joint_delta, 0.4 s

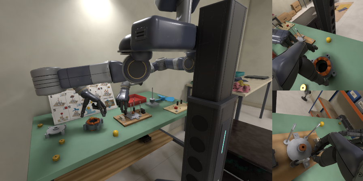R joints 7 86 -104 80 127 -58 -73, 352 100 47, -3 2 -100, -64 76 4, 10, tips 14 32 124, 24 56 125, 6 57 125, -10 43 56, -22 41 51. L joints 60 83 -97 80 118 -105 -95, 357 306 78, -26 17 -95, 56 83 0, 96, tips 15 12 123, 24 -106 124, 6 -106 126, -10 -40 66, -21 -39 59. Torso joints 525. Base. Camera -312 503 388, 78 -58 -26, -60 -80 -2

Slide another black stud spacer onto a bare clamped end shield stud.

R521567540534537462535526t501489500i500515500m500514500r500497507l500500504 L499502492499502506496500t500500501i500500500m500500500l500499499 T503 B500500500
